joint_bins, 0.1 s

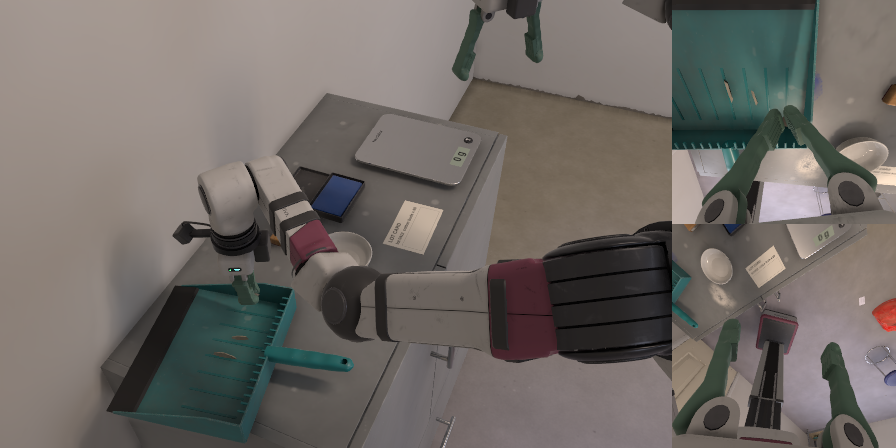R joints 102 -1 21 -158 115 -151, 525 52 1155, 0 0 -100, 0 -100 0, 100. L joints 38 36 58 33 -100 63, 497 460 865, 0 -1 -100, 94 -33 0, 2. Torso joints 773. Camera -174 520 1653, 68 -21 -70, -34 -94 -4

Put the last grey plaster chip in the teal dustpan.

128 128 128 128 128 128 255 130 127 115 126 138 123 0 128
